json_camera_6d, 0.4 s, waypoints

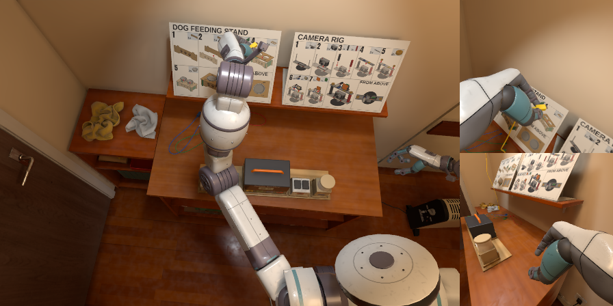R 724 55 1293, -50 43 75, -47 -86 19, 19, tips 21 31 153, 22 85 155, 9 55 93. L 61 -330 928, 53 -24 81, 68 70 -23, 0, tips 22 -44 153, 24 -72 155, 9 -56 79. Base. Camera 2181, 1 -38 -93
{"right": {"position": [0.724, 0.055, 1.293], "rotation": [-0.728, 0.255, -0.636, -0.466, -0.865, 0.187], "gripper": 0.019, "thumb": [0.021, 0.031, 0.153], "index": [0.022, 0.085, 0.155], "middle": [0.009, 0.055, 0.093]}, "left": {"position": [0.061, -0.330, 0.928], "rotation": [0.512, -0.674, -0.532, 0.677, 0.698, -0.233], "gripper": 0.000, "thumb": [0.022, -0.044, 0.153], "index": [0.024, -0.072, 0.155], "middle": [0.009, -0.056, 0.079]}, "base": [0.000, 0.000, 0.000]}

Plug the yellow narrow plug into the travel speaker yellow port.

{"right": {"position": [0.724, 0.055, 1.293], "rotation": [-0.732, 0.247, -0.634, -0.461, -0.866, 0.194], "gripper": 0.019, "thumb": [0.021, 0.030, 0.153], "index": [0.022, 0.085, 0.155], "middle": [0.009, 0.055, 0.092]}, "left": {"position": [0.061, -0.330, 0.928], "rotation": [0.512, -0.674, -0.531, 0.677, 0.698, -0.233], "gripper": 0.000, "thumb": [0.026, -0.068, 0.144], "index": [0.028, -0.048, 0.146], "middle": [0.009, -0.055, 0.079]}, "base": [0.000, 0.000, 0.000]}
